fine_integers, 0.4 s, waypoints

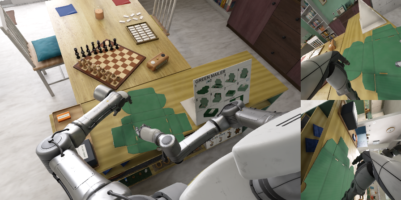R 494 2 826, 56 -37 -74, 59 81 4, 74, tips 9 -10 133, 17 112 134, 7 47 81, -11 43 72. L 671 73 844, -3 6 -100, -42 90 7, 73, tips 9 10 133, 17 -111 135, 6 -47 80, -11 -43 71. Base. Camera 90 241 1779, 50 -29 -82, -43 -90 6
49418,232,82633,7615,22947,-2435,7380,874,-1012,13301,1685,11232,13387,650,4745,8067,-1073,4329,7152,67053,7276,84431,6786,-30481,-1006,7295,874,1013,13300,1692,-11061,13486,645,-4743,8024,-1069,-4322,7144,0,0,0

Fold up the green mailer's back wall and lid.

49440,216,78717,7613,22950,-2443,7405,877,-993,13308,1681,11232,13385,649,4744,8058,-1049,4306,7194,67072,7253,79728,6785,-30472,-1009,7327,876,994,13308,1679,-11251,13479,643,-4742,8014,-1047,-4318,7190,-11,20,2
